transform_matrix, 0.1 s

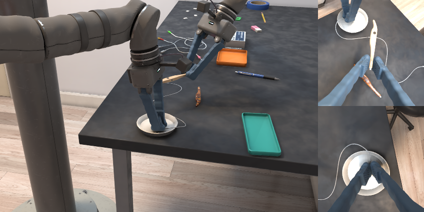R 516 -113 17, 17 3 -98, 16 -99 0, 0. L 516 64 83, -30 -53 -79, -87 49 0, 6. Camera 870 -792 487, -40 78 -48, 89 46 0
right matrix: 0.971 0.165 0.171 0.516 0.161 -0.986 0.034 -0.113 0.175 -0.005 -0.985 0.017; gripper: 0.000
left matrix: -0.393 -0.870 -0.298 0.516 -0.690 0.494 -0.529 0.064 0.608 -0.003 -0.794 0.083; gripper: 0.006

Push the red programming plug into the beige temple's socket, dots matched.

right matrix: 0.972 0.164 0.169 0.515 0.160 -0.987 0.032 -0.115 0.172 -0.004 -0.985 0.008
left matrix: -0.393 -0.870 -0.299 0.517 -0.690 0.494 -0.530 0.063 0.608 -0.002 -0.794 0.082; gripper: 0.000
